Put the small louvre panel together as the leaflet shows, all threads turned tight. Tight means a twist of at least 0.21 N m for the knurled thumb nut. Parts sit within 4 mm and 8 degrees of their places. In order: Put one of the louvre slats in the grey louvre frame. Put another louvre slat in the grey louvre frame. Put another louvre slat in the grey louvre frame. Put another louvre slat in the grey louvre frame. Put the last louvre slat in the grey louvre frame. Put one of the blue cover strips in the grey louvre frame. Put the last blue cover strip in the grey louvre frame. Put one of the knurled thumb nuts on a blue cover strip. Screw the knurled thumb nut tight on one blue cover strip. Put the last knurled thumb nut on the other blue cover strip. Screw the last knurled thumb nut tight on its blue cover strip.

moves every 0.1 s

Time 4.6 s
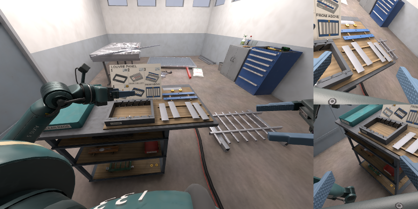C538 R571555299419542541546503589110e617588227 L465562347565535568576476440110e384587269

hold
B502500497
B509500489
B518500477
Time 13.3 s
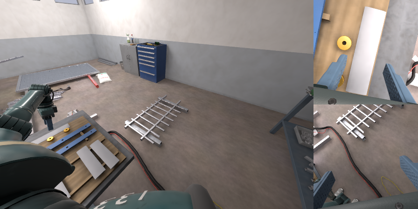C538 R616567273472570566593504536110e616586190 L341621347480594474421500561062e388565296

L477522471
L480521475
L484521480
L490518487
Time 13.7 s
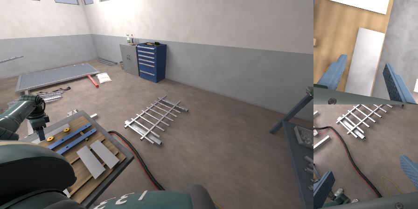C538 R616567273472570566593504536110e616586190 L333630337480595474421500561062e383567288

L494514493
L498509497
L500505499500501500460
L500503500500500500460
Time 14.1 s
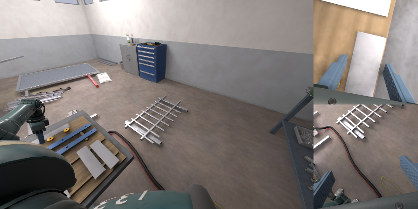C538 R616567273472570566593504536110e616586190 L332634336480595474421500562057e383569288

L500502500500500500460
L500502500500500500460
L502502499499500500490
L502502499499500500490
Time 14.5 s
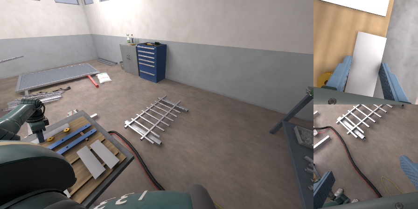C538 R616567273472570566593504536110e616586190 L332633336479594475421499562047e383568288

L502502499499500500490
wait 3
L502493499
L503483499500501499500
L505472500502504499500
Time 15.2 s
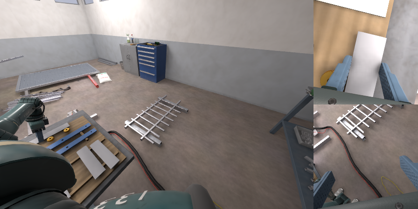C538 R616567273472570566593504536110e616586190 L332631336480594474421500562047e382567287

L509470501504508497500
L512479501504511497500
L513490502504511496500
L514496502504511496500e492494483
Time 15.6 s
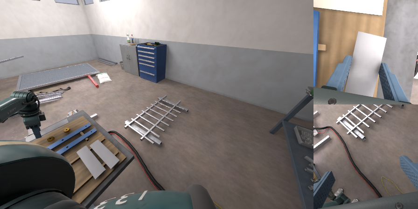C538 R616567273472570566593504536110e616586190 L337622337480596482431499572047e375558278

L516496503505513496500
L518496501506515496500
L519495502507517495500
L520495502507517495500
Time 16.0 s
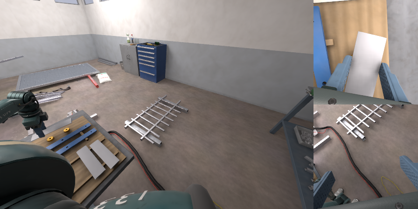C538 R616567273472570566593504536110e616585190 L344620338484598494448497585047e373563269

L521494503507518495500
L521495502507518495500
L521495503507517495500
L522495503506517495500
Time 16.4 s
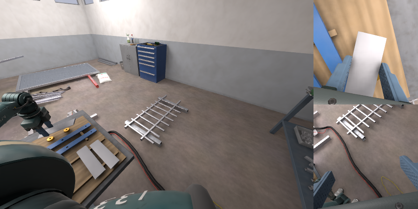C538 R616567273472570566593504536110e616585190 L353618339490599507470490595047e373569262

L523495503506517495500
L524495502507517495500
L525495502507518495500
L526495502507518495500
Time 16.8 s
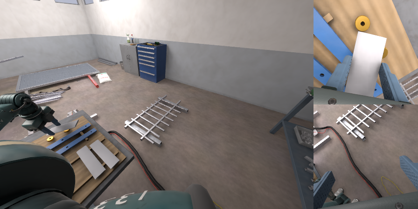C538 R616567273472570566593504536110e616585190 L363616340500598518494482598047e374574257

L527495503506517495500
L528495502506517494500
L530495502507518495500
L531495502507518495500
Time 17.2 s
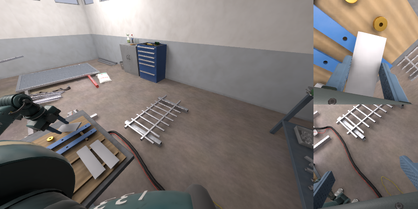C538 R616567273472570566593504536110e616586190 L375614341513596525517473595047e376577254

L532495502507517495500
L533495502506517494500
L535495501506518495500
L537495501507518495500
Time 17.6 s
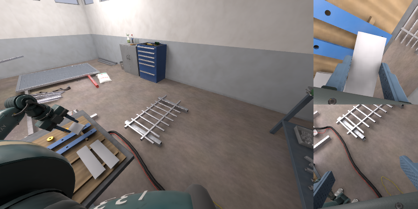C538 R616567273472570566593504536110e616586190 L389612342526592529538463585047e377580253

L538495501507517495500e502504499
L539495501507517494500
L540495501507518495500
L542496501506518495500
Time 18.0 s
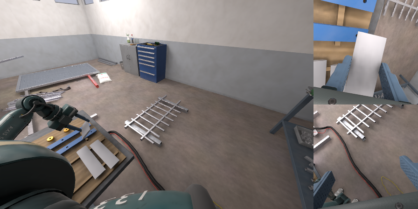C538 R616567273472570566593504536110e616585190 L405610342540587529555452569047e378582253

L543495501506517495500
L543495501507517495500
L545495500507518495500
L546496500507518494500
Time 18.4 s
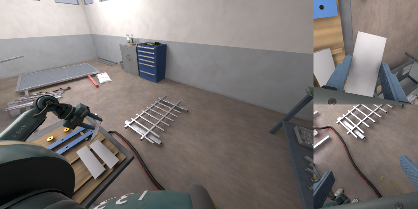C538 R616567273472570566593504536110e616585190 L423608342553581525566442548047e379583257

L547496500506517495500
L548496500506517495500
L549495500507517495500
L549496500507517494500
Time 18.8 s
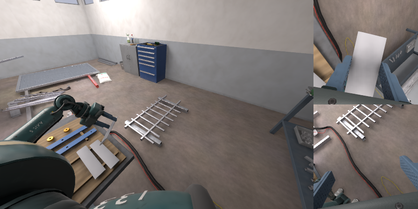C538 R616567273472570566593504536110e616585190 L443607342564575518571434525047e380583265

L549496500507518494500
L548496500507518495500
L548495500507517495500e519512528
L549496499506517495500e525517528
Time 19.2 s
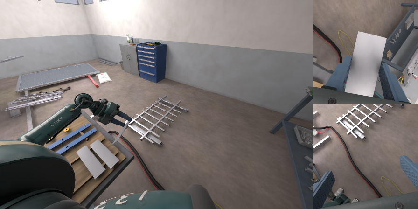C538 R616567273472570566593504536110e616585190 L463605342572569507569428500047e385585276

L549496499506518495500e529518529
L549496499507518495500
L548496499507517495500
L546497498506516495500
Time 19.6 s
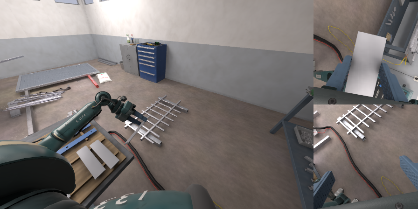C538 R616567273472570566593504536110e616586190 L484604341577564494561424476047e398592288

L532497499504511496500
L514498499502505498500
hold
L499500500
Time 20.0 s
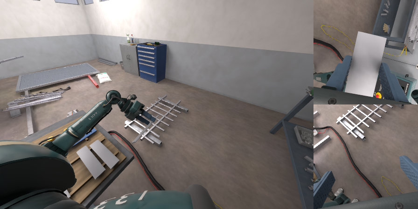C538 R616567273472570566593504536110e616586190 L492603341578561489555423467047e404594292

hold
B500500503
B500500509
B500500517
